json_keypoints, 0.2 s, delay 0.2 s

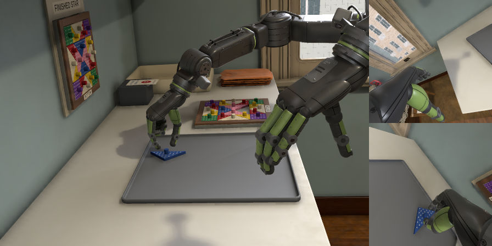R 671 -204 802, 0 0 -100, 98 20 0, 13, tips 15 27 124, 15 67 125, 6 44 75, -10 40 66, -21 39 59. L 498 317 971, 0 0 -100, -100 0 0, 96, tips 15 12 123, 21 -106 124, 4 -106 125, -13 -107 122, -28 -104 102. Base. Camera 709 846 1223, -8 -94 -33, -99 11 -8
{"right": {"points": [671.3, -204.0, 922.2, 655.2, -207.0, 802.1, 687.6, -200.2, 802.2], "thumb": [14.9, 27.2, 124.1], "index": [15.1, 66.8, 125.2], "middle": [5.8, 43.8, 74.5], "ring": [-9.6, 40.3, 66.2], "little": [-21.3, 38.7, 59.3]}, "left": {"points": [498.3, 317.0, 1090.7, 440.0, 316.7, 970.8, 556.0, 316.8, 970.6], "thumb": [15.0, 12.0, 123.1], "index": [21.1, -105.6, 124.2], "middle": [4.0, -106.2, 125.3], "ring": [-12.6, -106.9, 121.5], "little": [-28.1, -104.4, 102.2]}, "base": [0.0, 0.0, 0.000]}

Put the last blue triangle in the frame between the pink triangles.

{"right": {"points": [670.7, -205.4, 920.2, 655.3, -208.3, 800.2, 686.3, -201.8, 800.3], "thumb": [14.9, 29.1, 124.1], "index": [15.0, 64.5, 125.2], "middle": [5.7, 43.9, 74.7], "ring": [-9.6, 40.4, 66.6], "little": [-21.1, 38.7, 59.4]}, "left": {"points": [498.1, 316.9, 1090.8, 440.0, 316.8, 970.9, 556.0, 316.8, 970.7]}}
